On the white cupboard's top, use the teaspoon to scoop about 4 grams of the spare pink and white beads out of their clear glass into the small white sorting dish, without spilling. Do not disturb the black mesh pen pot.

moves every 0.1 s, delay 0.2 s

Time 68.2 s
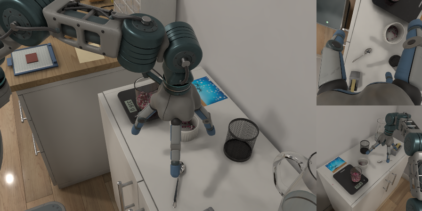C543 R509640379500599513600500500160t500407658i622500640m500594658r377500639e441567384

R499499520498495500500
R498499533498493500500t500510499m500490499
R498499542497491499500t500511499m500490499e494507526
R497498548496490499500t500511500m500489500e493511530
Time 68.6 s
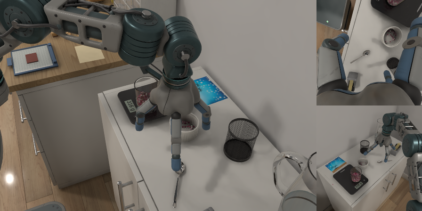C543 R509640389499599511600500507140t500421658i624500638m500580658r376500638e440567389

R496498551496489499500t500512500m500489500
R497498552496489499500t500513500m500488500
R497497552496489499500t500512500m500489500
R497498553497489499500t500512500m500489500
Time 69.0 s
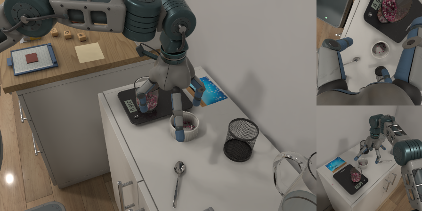C543 R507639410499600505597499523111t500437657i624500638m500567658r376500638e437571402

R497499552497489499500t500512500m500488500e498517531
R497500548496489499500t500512500m500488500e498526533
R496501546497490499500t500512492m500488500e496512536
R494503547497490499500t500512482m500488494e496496534
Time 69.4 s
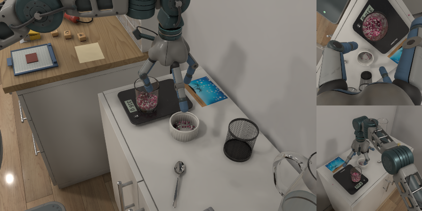C543 R506639431500600500593500538083t500451657i624500638m500554658r376500638e435577415

R494502548496489498500t500513473m500488485e495485534
R491507548496488498500t500511478m500489480
R491505551496487497500t500511487m500488475
R491507548496488497500t500510496m500489482
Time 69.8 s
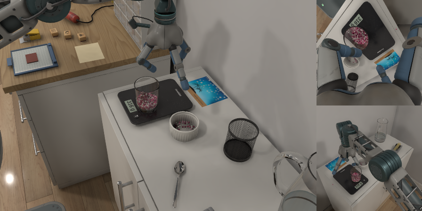C543 R503640449502600496586500551055t500466632i624500638m500540646r376500638e434575429

R492508546497488497500t500512499m500489489
R492512541497489498500t500506500m500491496
R493515534497490497500t500505499
R494521525497491497500m500494499
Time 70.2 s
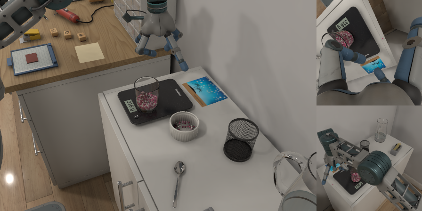C543 R499645469507599491575500566028t500479628i624500638m500526628r376500638e434574439

R495526520497491497500m500495500
R496526515498493497500t500501500m500495500
R497521511498494498500t500502499i499500501m500499498r501500500
R497512506499496498500t500500501i499500500m500499499r500500499
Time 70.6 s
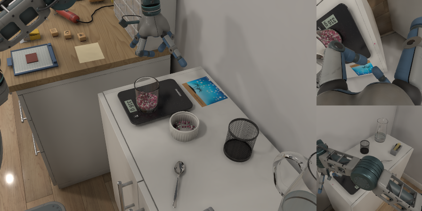C543 R498654476512599488568500573021t500481627i624500638m500521628r376500638e433579444

R499505502i500500499m500498500
Rt500499501i501500499m500498501r499500499
Rr501500501
Ri500500501
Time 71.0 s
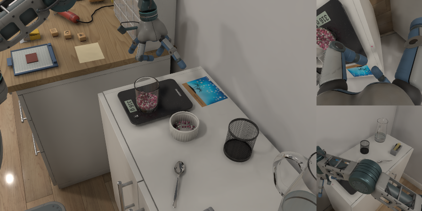C543 R497657478514598488565500576019t500481628i624500638m500519627r376500638e432580446

R500501500500501500500i500500501r500500501
R500504500499503500500
R501509499498506499500
R501515499498508498500
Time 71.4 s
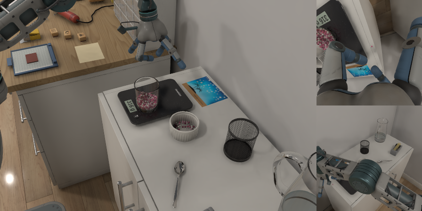C543 R497658478514598487568500574019t500481628i624500638m500519627r376500638e432581446

R500519499498510497500
R500520499497512497500
R501521499497512498500
R502521499497510498500
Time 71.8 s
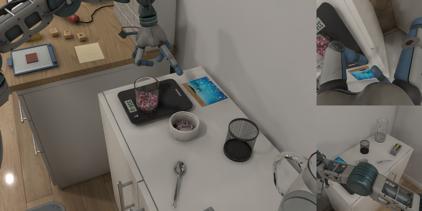C543 R497666477515597481578500562019t500481628i624500638m500519627r376500638e433586449

R500519499498507498500
R499518500499504499500
R500517501
R501517500500501500500
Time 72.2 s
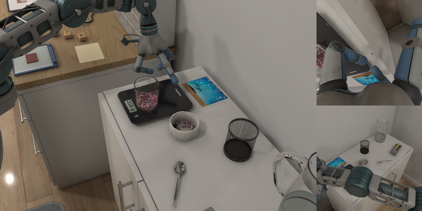C543 R498673477515596477583500555019t500481628i624500638m500519628r376500638e436594450

R501514500
R500507500
R500502500
hold
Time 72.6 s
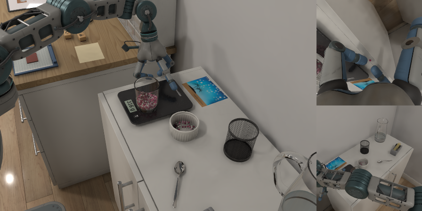C543 R498679476515596477584500554019t500481628i624500638m500519628r376500638e437598450

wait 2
R500501500
R500503500
R500504500
R500503500e500508502
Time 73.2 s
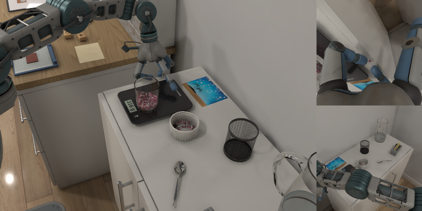C543 R498679477515596477584500554019t500481628i624500638m500519628r376500638e437598450

R500503500e499506501
R500503500
R500503500
R500503500
